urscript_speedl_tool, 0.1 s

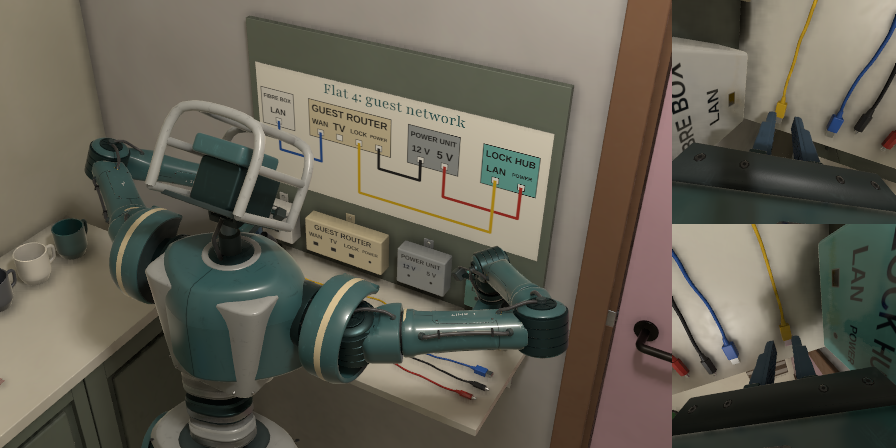R 315 1232 1386, 16 98 14, 50 -20 84, 23. L -223 1231 1715, 7 98 21, -51 21 -83, 23. Base. Camera 1284, -1 56 83, 100 2 0

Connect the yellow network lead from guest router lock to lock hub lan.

speedl(in_tool([0.000, 0.000, 0.000, 0.00, 0.00, 0.00]), a=5) # right
rq_move(203) # right
speedl(in_tool([0.000, 0.004, 0.005, 0.00, 0.00, 0.00]), a=5) # left
rq_move(202) # left
set_base([0.000, 0.000, 0.00])
